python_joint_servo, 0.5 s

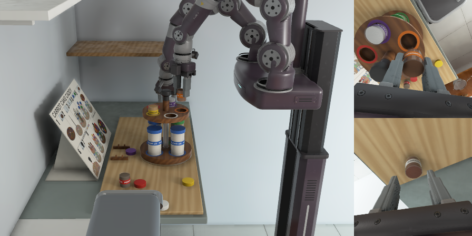R joints 18 43 43 77 -35 20 121, 414 -350 98, -5 -19 -98, 96 -27 1, 52. L joints -31 4 47 91 -1 37 75, 364 12 285, 0 1 -100, -70 72 0, 36. Torso joints 885. Base. Camera 436 1548 798, -3 -93 -37, -100 3 1
right.servo_j([0.316, 0.744, 0.755, 1.341, -0.605, 0.345, 2.109])
right.gripper.move(0.052)
left.servo_j([-0.532, 0.078, 0.820, 1.595, -0.019, 0.649, 1.317])
left.gripper.move(0.036)
torso.move(0.885)
base.move(0.000, 0.000, 0.000)

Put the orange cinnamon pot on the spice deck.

right.servo_j([0.315, 0.740, 0.762, 1.337, -0.616, 0.344, 2.121])
left.servo_j([-0.579, 0.141, 0.830, 1.554, -0.004, 0.612, 1.352])
left.gripper.move(0.000)
